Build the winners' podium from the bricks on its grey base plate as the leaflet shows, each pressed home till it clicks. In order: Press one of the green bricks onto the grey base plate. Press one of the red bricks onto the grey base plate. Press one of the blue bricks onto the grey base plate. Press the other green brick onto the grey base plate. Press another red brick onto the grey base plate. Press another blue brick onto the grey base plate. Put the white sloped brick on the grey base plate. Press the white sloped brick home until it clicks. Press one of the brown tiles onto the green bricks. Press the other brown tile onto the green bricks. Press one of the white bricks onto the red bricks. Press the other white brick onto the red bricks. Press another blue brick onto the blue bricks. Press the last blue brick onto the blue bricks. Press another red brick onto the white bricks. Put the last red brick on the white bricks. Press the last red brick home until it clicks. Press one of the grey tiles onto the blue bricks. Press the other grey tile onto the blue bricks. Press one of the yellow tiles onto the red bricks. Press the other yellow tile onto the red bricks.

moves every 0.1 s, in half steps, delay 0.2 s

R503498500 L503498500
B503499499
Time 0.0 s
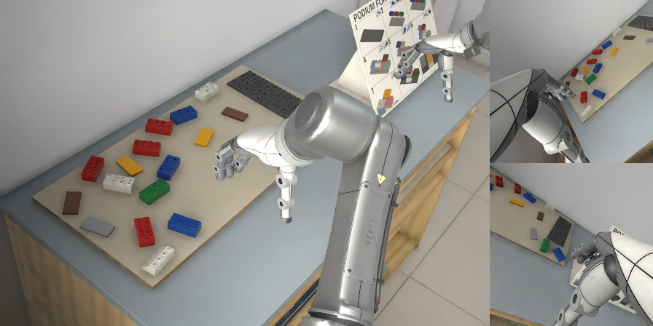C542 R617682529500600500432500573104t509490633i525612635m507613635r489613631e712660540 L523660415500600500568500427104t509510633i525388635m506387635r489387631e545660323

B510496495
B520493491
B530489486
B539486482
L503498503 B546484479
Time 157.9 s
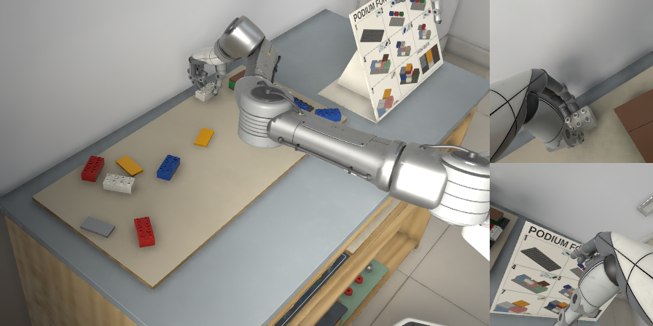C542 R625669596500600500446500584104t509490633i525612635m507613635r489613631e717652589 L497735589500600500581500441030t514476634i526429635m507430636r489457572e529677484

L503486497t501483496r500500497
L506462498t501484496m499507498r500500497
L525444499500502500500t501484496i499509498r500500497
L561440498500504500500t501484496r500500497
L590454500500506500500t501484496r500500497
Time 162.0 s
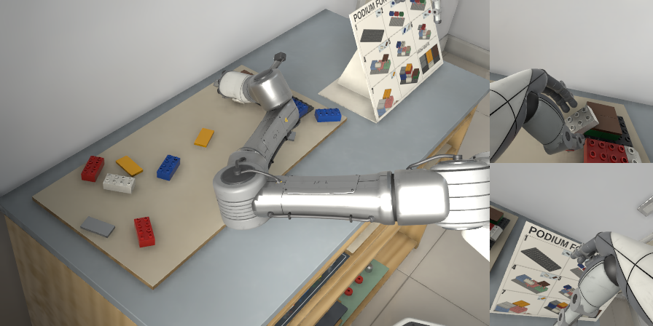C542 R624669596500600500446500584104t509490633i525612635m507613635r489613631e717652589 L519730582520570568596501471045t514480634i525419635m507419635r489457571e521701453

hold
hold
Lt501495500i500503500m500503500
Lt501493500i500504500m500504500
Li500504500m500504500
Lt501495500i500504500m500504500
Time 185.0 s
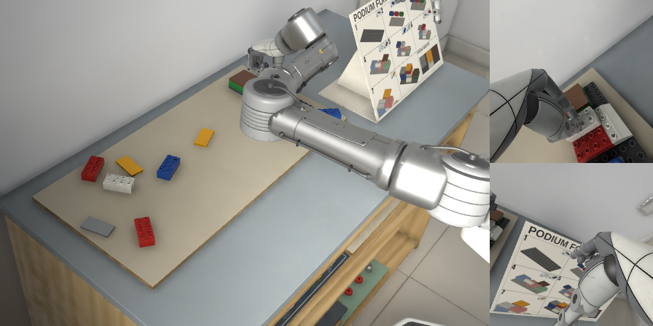C542 R625669596500600500446500584104t509490633i525612635m507613635r489613631e717653589 L535725588500600500576500435000t517461634i517438636m507453580r489456571e529674485

L506500500500498500500i500501500
L503500503
L499498503i500502500
L497498499
L496498495
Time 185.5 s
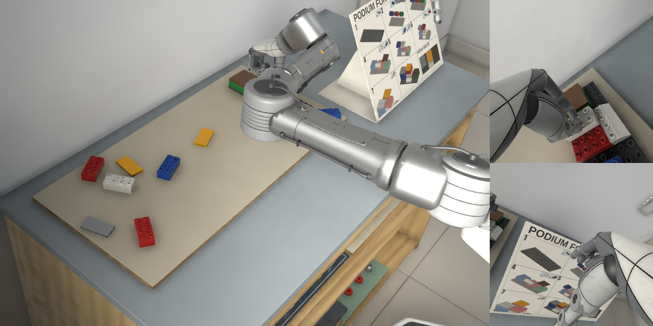C542 R625669596500600500446500584104t509490633i525612635m507613635r489613631e717653589 L535725589500600500577500436000t517460634i517439636m507453580r489456571e530674486

L498500494
L503502497
L503508497i500500499
L501514497
L501524497
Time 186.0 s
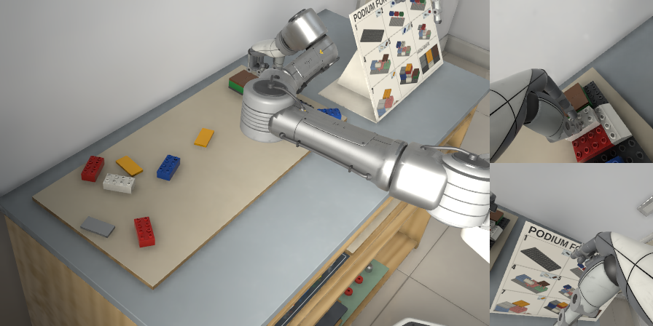C542 R625669596500600500446500584104t509490633i525612635m507613635r489613631e717653589 L535726589500600500577500436000t517460634i517438636m507453580r489456571e529675485

L501532497i500501500
L501534497t500499500i500501500
Lt501495499i501505499m500500498r500500499
Lt500492497i501508497m500500496r500500497
Lt500492498
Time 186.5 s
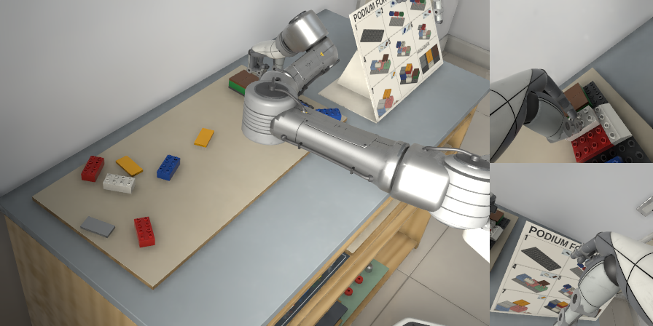C542 R625669595500600500446500584104t509490633i525612635m507613635r489613631e717653589 L535726589500600501577501436000t517460634i517438635m507453580r489456571e529676485

L501530497t500493498i501507498r500500497
L501504497t500495499i500504499r500500499
L501476497t500501500i500499500m500500502r500500502
L501468497t499505500i499496500r500500503e501480502
L502472495m500500502r500500503e501480502
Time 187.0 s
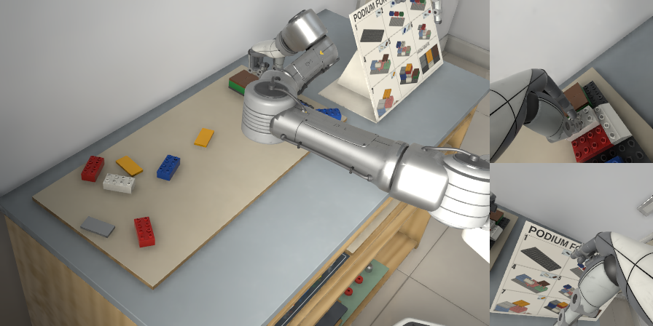C542 R624670597500600500446501584104t509490633i525612635m507613635r489613631e717653589 L535724589500600500577500436000t517459634i517439635m507453578r489456569e530675485

Lm500500502
hold
Li500499500
hold
L498496494t500503500i500497500
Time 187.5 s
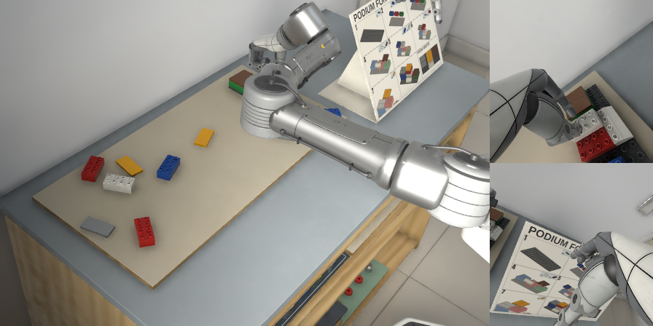C542 R625669596500600500446500584104t509490633i525612635m507613635r489613631e717653589 L535722589500600500577500436005t516464634i517435635m507453580r489456571e529672485

L482488475500496500500t499506500i499494500
L460482451500492500500t498509500i499491500
L440484426502490499500t498510500i499489500
L425490411500486500500t498511500i500489500
L419496405500484500500t498511500i500489500e461488419
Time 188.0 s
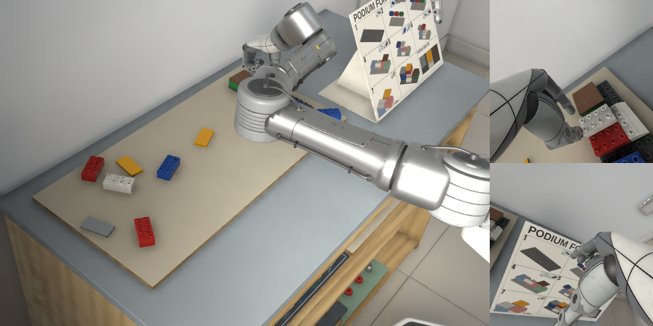C542 R625669596500600500446500584104t509490633i525612635m507613635r489613631e717653589 L525719577500600501581500441020t514475634i516424635m507453580r489456571e524671476

L419498405500484500500t498511500i500489500
L420498402497486499500t498511500i500489500
L418498403497486499500t498509500i500491500
L418498403500484500500i500494500
L420498402500484500500e488486419
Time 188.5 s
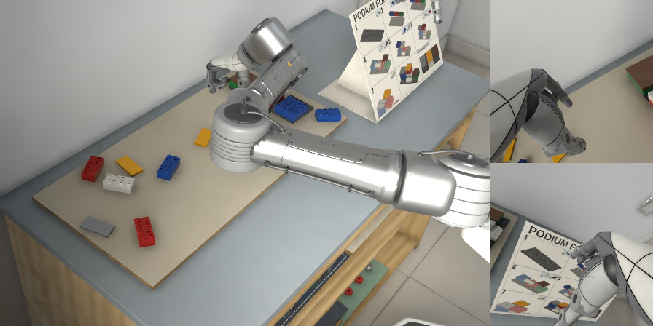C542 R625669596500600500446500584104t509490633i525612635m507613635r489613631e717653589 L505719554500600500588500452043t512490634i516408635m507453580r489456571e515668451

L420498402498484501500e493478419
L421498404498486501500
L418498403500486500500
L418498403500484500500
L421498404500484500500
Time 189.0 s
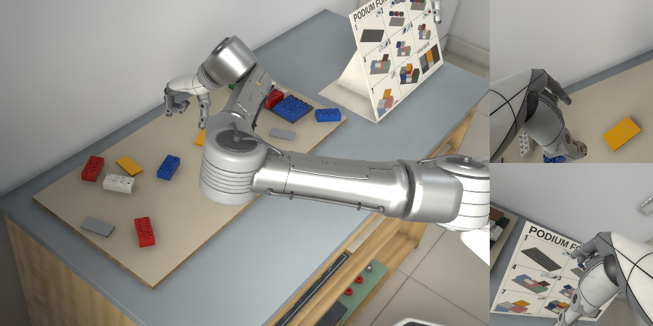C542 R624669596500600500446500584104t509490633i525612635m507613635r489613631e717653589 L482719527500600500594500465047t512492634i516406635m507453580r489456571e513664428

L421498404498484501500e507482446
L422504408498484501500e508480454
L429512414500486500500e507490463
L443524428500488500500
L459530447501490502500
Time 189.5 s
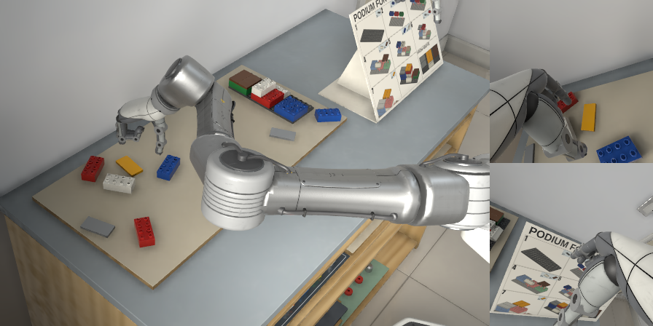C542 R624669596500600500446500584104t509490633i525612635m507613635r489613631e717653589 L458721500501600500598499480047t512492634i516406635m507453580r489456571e515659412

L475536469501492502500
L489534483
L498520494499498503500
hold
hold
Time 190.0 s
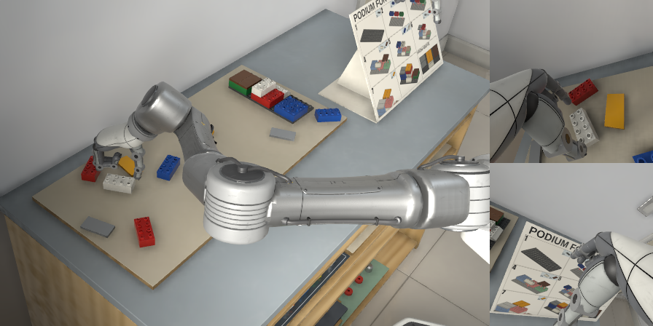C542 R624669596500600500446500584104t509490633i525612635m507613635r489613631e717653589 L453729494500600500599500484047t512492634i516406635m507453580r489456571e515662409

hold
hold
hold
L504496500
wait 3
L502514499
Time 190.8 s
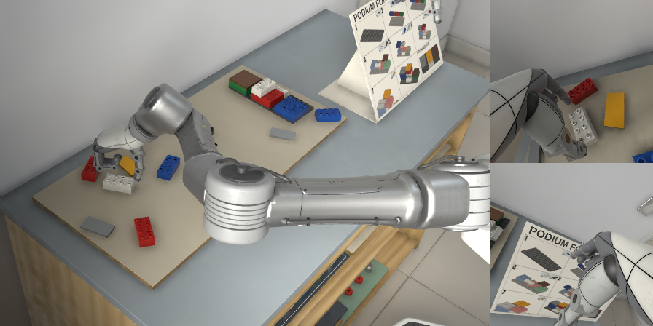C542 R624669596500600500446500584104t509490633i525612635m507613635r489613631e717653589 L453729494500600500599500485047t512492634i516406635m507453580r489456571e515662409

L504528499
L504528500
L503516501
L502506499
hold
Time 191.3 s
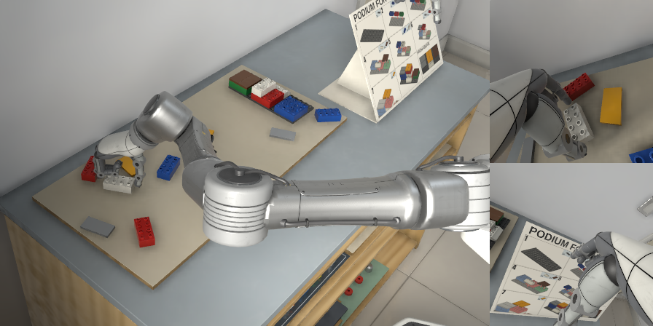C542 R624669596500600500446500584104t509490633i525612635m507613635r489613631e717653589 L453735494500600500599500485047t512492634i516406635m507453580r489456571e515664409

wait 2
Lt500499500i500504500
Lt500497500i500506500
hold
Lt500497500i500505500
Lt500497500i500505500
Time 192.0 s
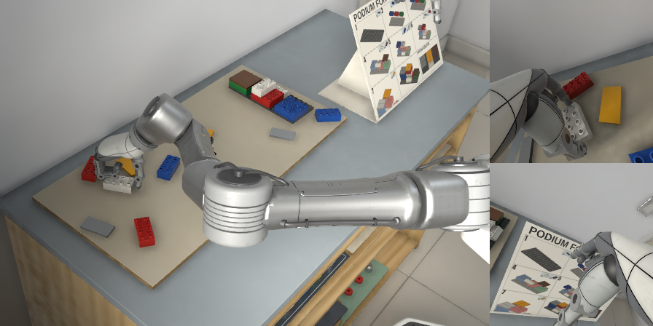C542 R624669596500600500446500584104t509490633i525612635m507613635r489613631e717653589 L453735494500600500599500485042t512490634i516412635m507453580r489456571e515664409

Lt500502500i500501500
Lt500496500i501505500m500500499r500500499
Lt500489499i501511499m500500496r500500497
Lt501483499i501515499
Lt501484499i501514498m500500497r500500497
L504484499t501484499i501516498m500500497r500500497
L504458499t501484499m500500497r500500497
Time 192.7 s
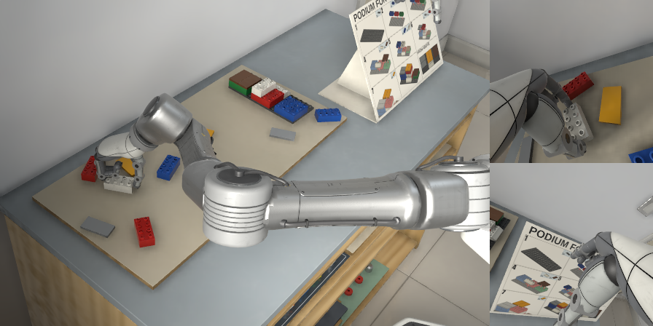C542 R624669596500600500446500584104t509490633i525612635m507613635r489613631e717653589 L453735494500600500599500485039t512489634i516414635m507453577r489456569e515664409

L512438508500512500500t501483498m500500497r500500497
L529428525500530500500t501483498m500500497r500499497
L547434546500542500500t501483498m500500497r500499497
L564456561499548498500t501484499m500500497r500499497e499484513
L574476572499550498500t501484499m500500497e496492519
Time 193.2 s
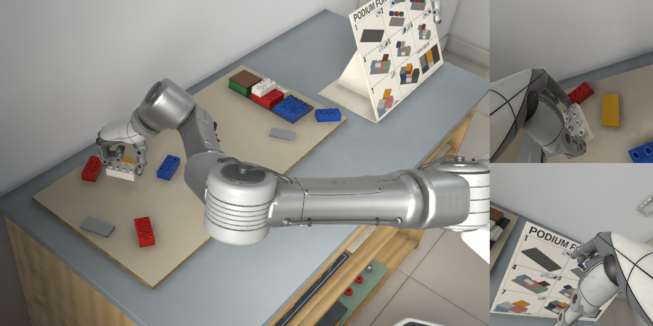C542 R624669596500600500446500584104t509490633i525612635m507613635r489613631e717653589 L457722498499600500596501471039t512489634i516414635m507453572r489456564e516659407

L578490575502550499500t501484499m500499497r500499498
L578496575502550499500t501483499
L578498575502550499500t501483499m500499499r500498499
L578498575502550499500t501483498
L580498576500550500500t501484498
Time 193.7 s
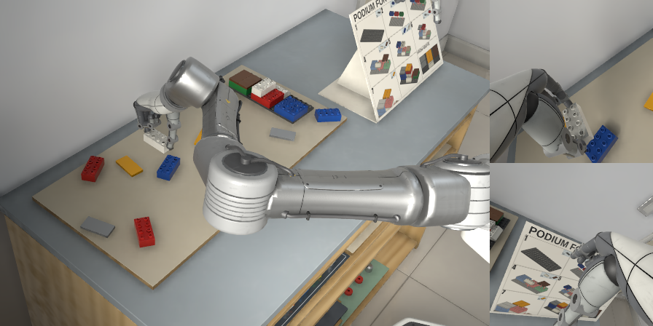C542 R624669596500600500446500584104t509490633i525612635m507613635r489613631e717653589 L477718517500600500572500431040t512489634i516414635m507452568r489454560e515659413

L580498576500550500500t501484498e492510557
L578496575501550497500t501484499e493508560
L578496575501550497500t501484499e494510564
L577498573502548499500t501484499
L578498575502550499500t501483499
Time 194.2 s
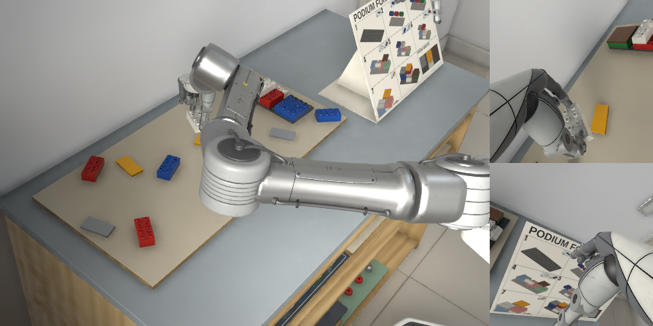C542 R624669596500600500446500584104t509490633i525612635m507613635r489613631e717653589 L498718538500600500532500405040t512489634i516414635m507452568r489453560e513661427

L578498575500550500500t501483499
L578496575500550500500t501483499
L577498573502548499500t501484498
L577496573502548499500t501484498
Re498504501 L576498572500550500500t501484498e525512600
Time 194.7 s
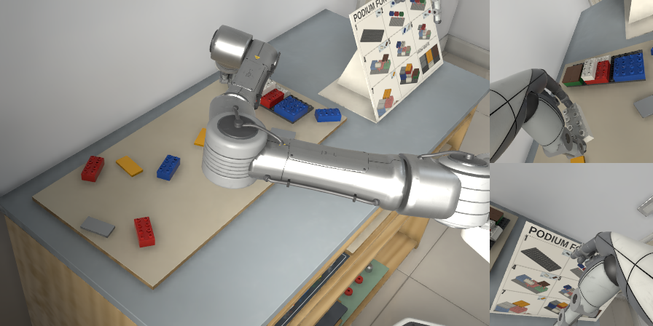C542 R624669596500600500446500584104t509490633i525612635m507613635r489613631e717653589 L521718561500600500481500402040t512489634i516414635m507452568r489453560e514666448

L574498572500548500500t501484499e532514601
L568502566502544499500t501484499e534518596
L557508553502536499500t500484499
L543516539501528502500t501483499
L528514524501518502500t501483499
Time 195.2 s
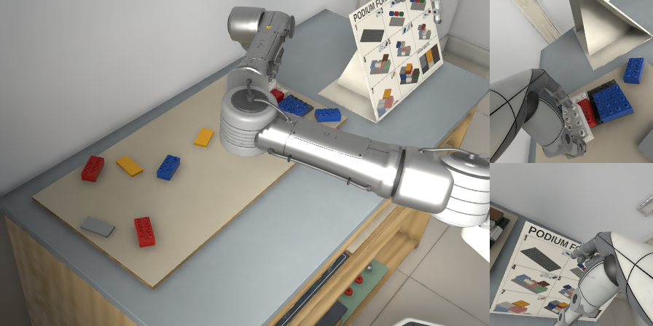C542 R625669596500600500446500584104t509490633i525612635m507613635r489613631e717653589 L539719580501600500442500418040t512489634i516414635m507452568r489453560e522669473

L512506508502508499500t500483499
Lt500484498
Lt500484498
Lt500484498
Lt500484499
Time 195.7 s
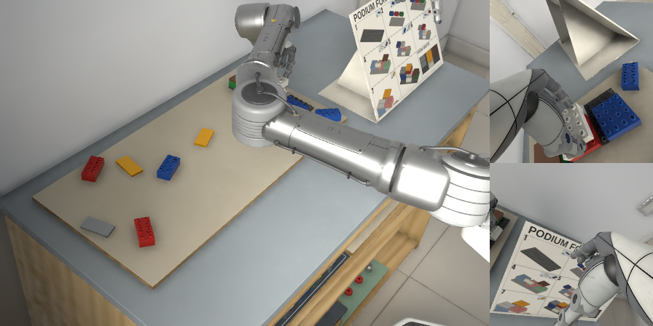C542 R625669596500600500446500584104t509490633i525612635m507613635r489613631e717653589 L543721583501600501435501424040t512489634i516414635m507452568r489453560e525671478

Lt500484499
L499498496t500484499
Lt500483499
Lt500483499
Lt500483499
Lt500484498
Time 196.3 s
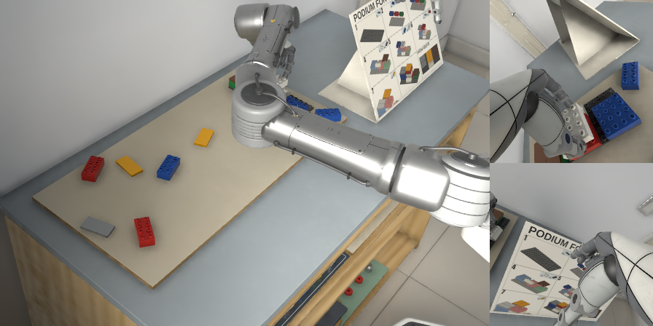C542 R625669596500600500446500584104t509490633i525612635m507613635r489613631e717653589 L543721583501600501436501424040t512489634i516414635m507452568r489453560e524671478

L501502497t500484498
L500518500t500484498
L499532503498498501500t500484499
L496530501t500484499
L494518500t500484499
L496508500t500483499
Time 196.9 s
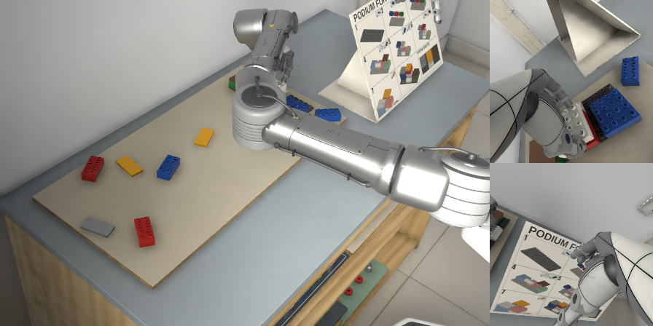C542 R624669596500600500446500584104t509490633i525612635m507613635r489613631e717653589 L542727583501600499436500423040t512489634i516414635m507452568r489453560e525674478

L500500500t500483498
L503500501501500502500t500483498
Lt500483498
L503500503t500484499
L503500503t500484499
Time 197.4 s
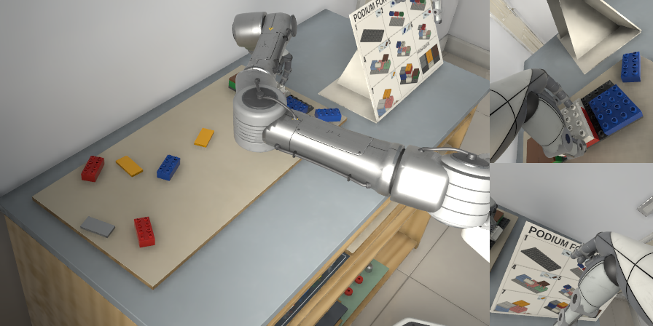C542 R625669596500600500446500584104t509490633i525612635m507613635r489613631e717653589 L542728584500600500436500423040t512489634i516415635m507452568r489453560e525675479

L502500499t500484499
L500500496t500483499
Lt500482498
L500502496t500482498
L500504496t500483498
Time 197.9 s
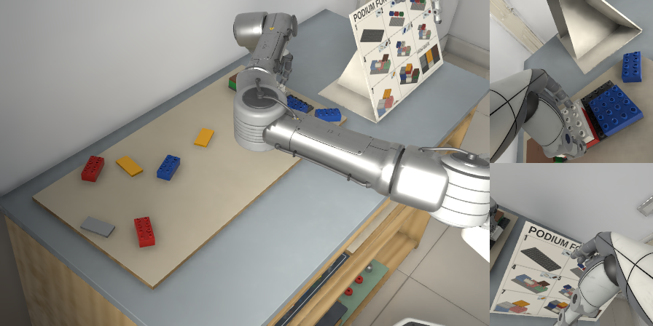C542 R625669596500600500446500584104t509490633i525612635m507613635r489613631e717653589 L542728584500600500436500423040t512489634i516415635m507452568r489453560e526675479

L500506496t500484499
Lt500483499
L499506498t500483499
Lt500483499
Lt500483499
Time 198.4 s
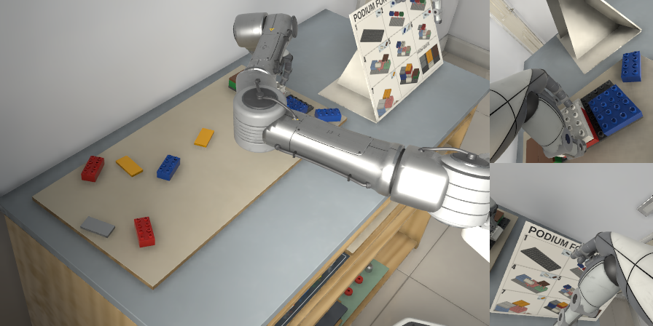C542 R625669596500600500446500584104t509490633i525612635m507613635r489613631e717653589 L542728584500600500436500423040t512489634i516415635m507452568r489453560e525675479

Lt501479498i502519497
L500514496t502468494i504530493m500500501r500501501
L500524496t502464493i504533492
L500532496t503463492i504534491
L501540497t503464493m500500499r500500499e505514509
L501534497t503464493e505514509
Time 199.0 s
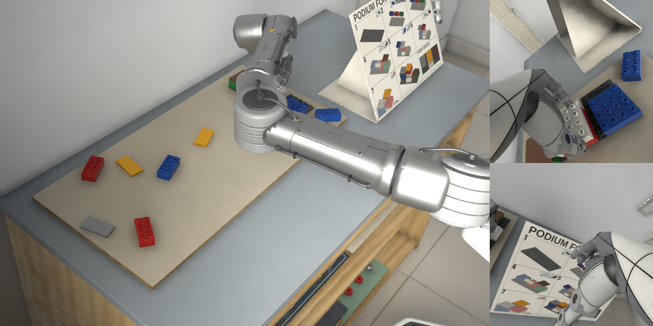C542 R625669596500600500446500584104t509490633i525612635m507613635r489613631e717653589 L542730584499600501436500423039t512488634i517415635m507451569r489454561e526676479

Lt503464493e505514507
L499532496t503463493
Lt503463493
L500528496t502472496i502526495
L500514496t500490499i500509499
L500500496t500501500i500499500
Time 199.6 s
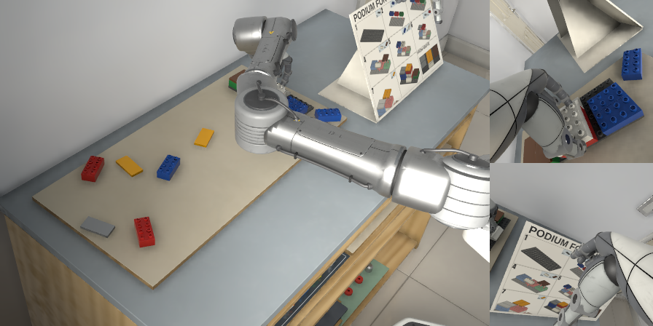C542 R625669596500600500446500584104t509490633i525612635m507613635r489613631e717653589 L542730584500600502437501423039t512489634i518416635m507452568r489454560e526676479

L500496496
L500492496t500501500
L500466496i500499500
L496440491t499502500i500498500
L472444461500496500500t499506500i500492500m500501504r500501503
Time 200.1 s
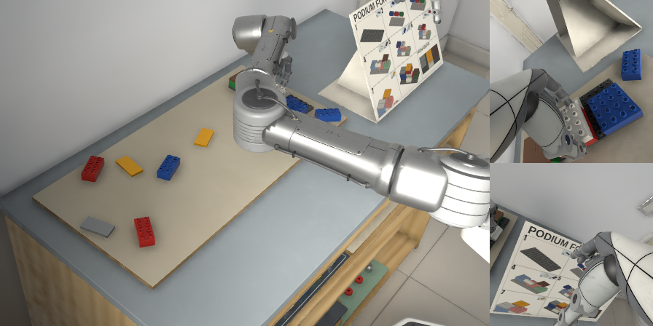C542 R624669596500600500446500584104t509490633i525612635m507613635r489613631e717653589 L542727584500600500436500423043t512491634i517414635m507452567r489454560e525674479

L446464431500490500500t499505500i499491500m500501506r500502506e466478434
L428482412499486498500t499502500m500500506r500502508e462484416
L423492405499486498500t500499500m500500507r500502507e465494413
L423498403499488498500m500500506r500501505e471494413
L423500405500488500500m500501505r500500503
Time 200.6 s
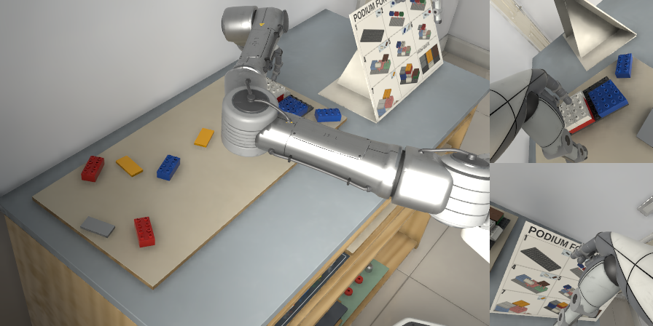C542 R624669596500600500446500584104t509490633i525612635m507613635r489613631e717653589 L527718567500600501443500418051t511496634i517404635m507452575r489456568e517668460

L423500405498486501500
L425500404497486499500
L426498406499488498500m500500501
L423500405500488500500e497486430
L423498405498486501500e502480433
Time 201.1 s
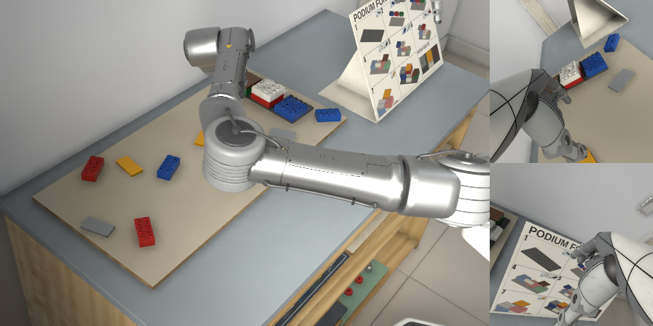C542 R624669596500600500446500584104t509490633i525612635m507613635r489613631e717652589 L506719541500600501454501411050t511495634i516404635m507453580r489456571e513666435

L426498406498486501500
L430506411497488499500
L435514418499490498500
L447524434500490500500
L462534450498492501500
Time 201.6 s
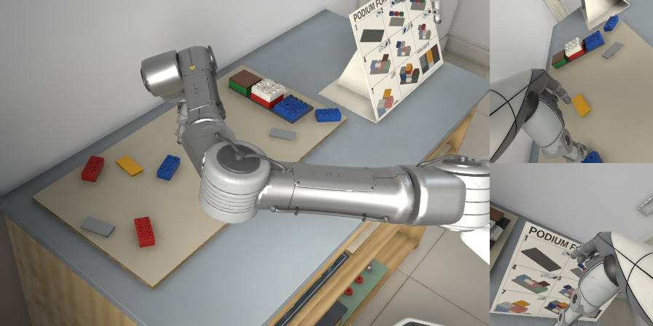C542 R624669596500600500446500584104t509490633i525612635m507613635r489613631e717653589 L487720519500600500464500407050t511495634i516404635m507453580r489456571e514663417

L480536471498494501500
L490534485498494501500
L498520494
hold
hold
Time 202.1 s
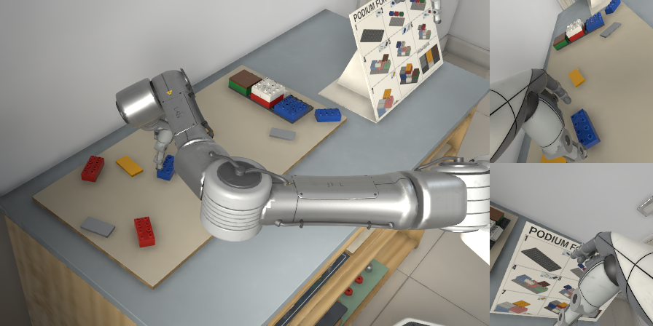C542 R624669596500600500446500584104t509490633i525612635m507613635r489613631e717653589 L479729509501600500470500405050t511495634i516404635m507453580r489456571e514665413

hold
hold
hold
L504496500
hold
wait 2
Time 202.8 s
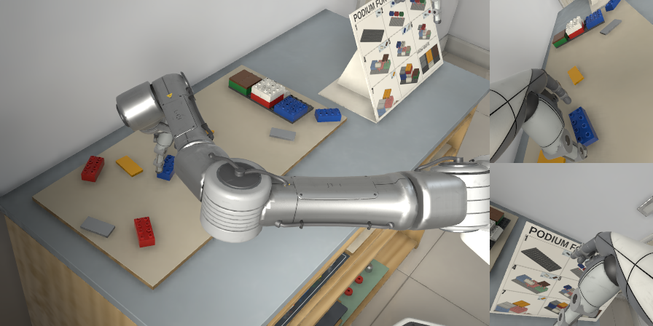C542 R624669596500600500446500584104t509490633i525612635m507613635r489613631e717653589 L480729510500600500470500405050t511495634i516404635m507453580r489456571e514665413

L503516501e499502509
L503530501
L504528499
L504518499
hold
hold
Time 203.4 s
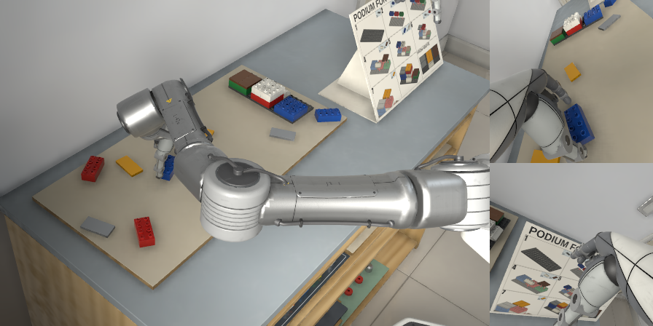C542 R624669596500600500446500584104t509490633i525612635m507613635r489613631e717653589 L480735510501600500470500405050t511495634i516404635m507453580r489456571e514666414

hold
Lt501496500i500505500
Lt501495500i500507500
Lt501495500i500507500
Lt501495500i500506500
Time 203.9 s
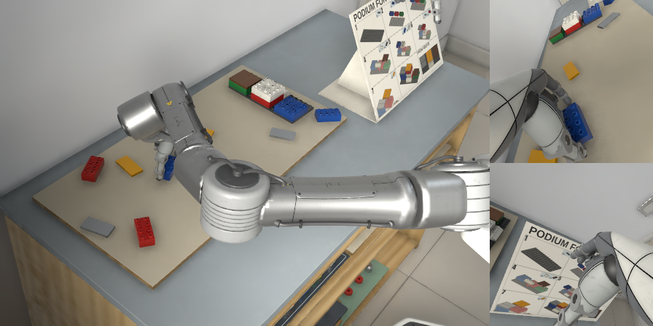C542 R624669596500600500446500584104t509490633i525612635m507613635r489613631e717653589 L480735510500600500470500405045t512492634i517409635m507453580r489456571e514666414

Lt501495500i500506500
Lt500500501i500501500
Lt500494500i500506500m500500499r500500499
Lt501487499i501512499m500500496r500500497
Lt501483499i501516499
Lt500484499m500500496r500500497
L503484501501502502500t500484498i501516498m500500497r500500497
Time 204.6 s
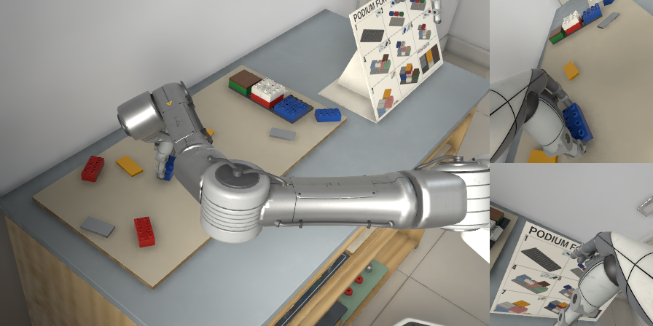C542 R624669596500600500446500584104t509490633i525612635m507613635r489613631e717653589 L480735510500600500470500405039t512488634i516413635m507453578r489456569e514666414

L504462500t500484498m500500497r500500497
L515440511500504500500t500484498m500500497r500500497
L534428528500508500500t500484499m500500497r500499497
L554436548500512500500t500483499m500500497r500499497
L572454565500512500500t500483498m500500497r500499497
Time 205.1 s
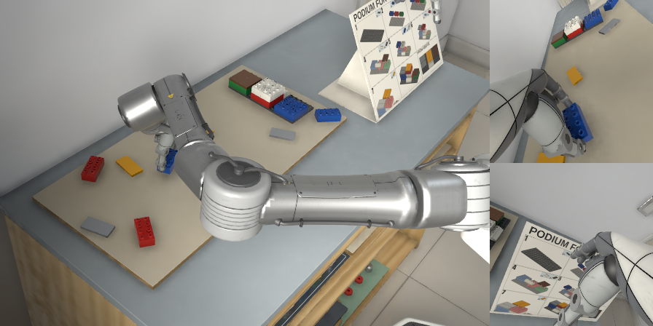C542 R624669596500600500446500584104t509490633i525612635m507613635r489613631e717653589 L482726512500600500468500405039t512488634i516414635m507453573r489456564e514663414

L582474576499512498500t500483498m500499497e494500552
L587488578499512498500t500483498r500499498
L588496580500514500500t500484498m500499498r499498499
L588498580501514502500t500484498m500499499
L587498578502512499500t500483498
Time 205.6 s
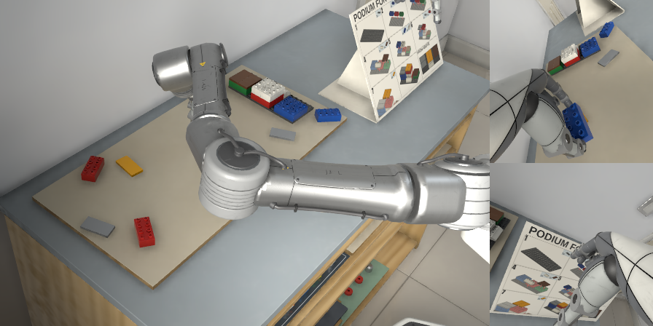C542 R624669596500600500446500584104t509490633i525612635m507613635r489613631e717653589 L502718530500600499457499410039t512488634i516414635m507452568r489455561e513663427

L587496578502512499500t500483498e503510576
L587498578500512500500t500483499
L588498580500514500500t500484499
L587498578502514499500t500484498
L587498578502512499500t500483498
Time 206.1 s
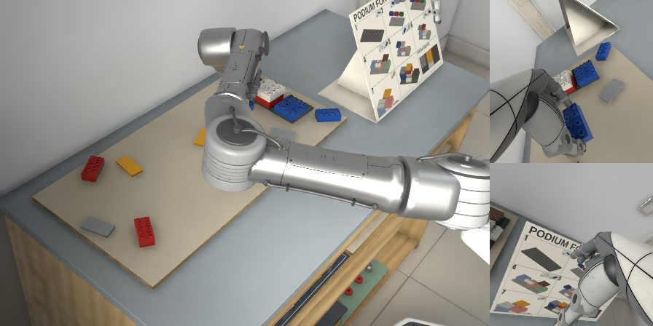C542 R624669596500600500446500584104t509490633i525612635m507613635r489613631e717653589 L525718552500600499446499416040t512488634i516414635m507451568r488453560e514667448

L581500572503510501500t500483498e522510586
L571502563503510501500t500483498e522506575
L557508549502508499500t500484498e523510562
L543516535502506499500t500484498
L525514521502504499500t500484498
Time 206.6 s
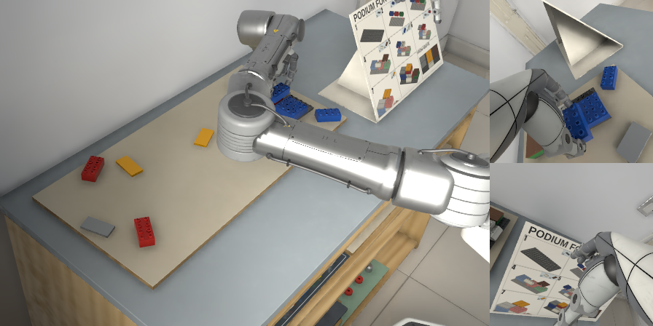C542 R625669596500600500446500584104t509490633i525612635m507613635r489613631e717653589 L548719573501600499437499422040t512488634i516414635m507451568r488453560e520669468

L509508507t500483499
Lt500483499
L500498496t500483499
Lt500483498
L501508497t500483498
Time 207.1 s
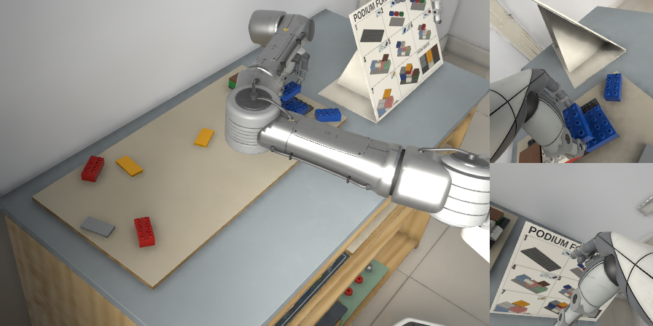C542 R625669596500600500446500584104t509490633i525612635m507613635r489613631e717653589 L551722576501600499435500424040t512488634i516414635m507451568r488453560e521671472

L502526499t499483498
L501532502t499484498i502516498
L501522502t499484498
L500512500t499484498
L499504496t499483498
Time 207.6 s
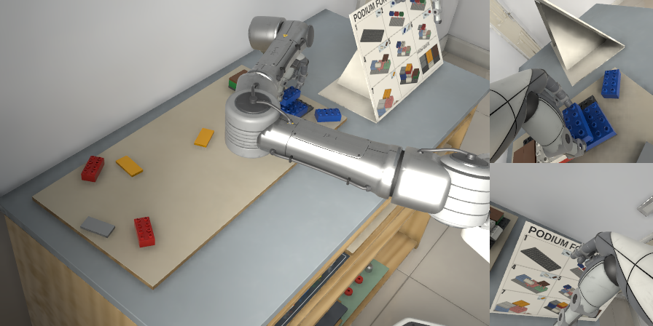C542 R625669596500600500446500584104t509490633i525612635m507613635r489613631e717653589 L551727576501600499435500424040t512488634i517414635m507451568r488453560e522674472

L500500494t499483499
L502500493t499484499
L505500496t499484499
L506500498t499484498
L504500500t499483498
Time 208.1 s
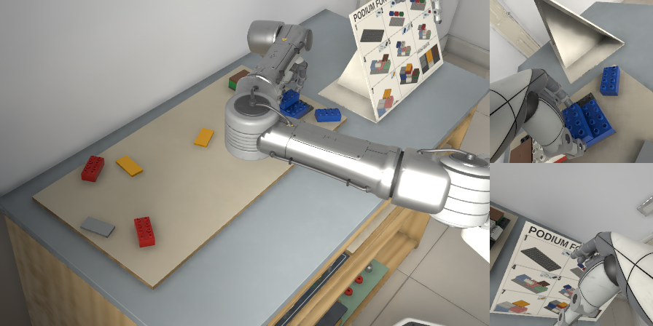C542 R625669596500600500446500584104t509490633i525612635m507613635r489613631e717653589 L551728576501600500436500423040t512488634i517414635m507451568r488453560e522674471

L503500503t499483498
L501500502t499483498i501515498
L501500497t499483498i501514498
L501502497t499483498
L501504497t499482498
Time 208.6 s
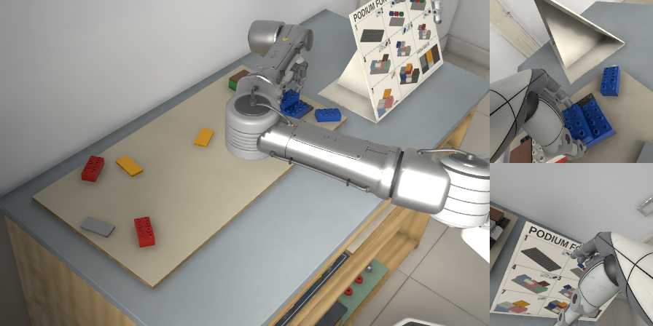C542 R624669596500600500446500584104t509490633i525612635m507613635r489613631e717653589 L551728576501600500436500423040t512489634i517415635m507451568r488453560e522675472

L501506497t499483498
Lt499483499
Lt499483499
Lt499483499
Lt499482498
L502510499t500473496i502523496m500500501
L502518499t501464493i503532492
L501526497t502463493
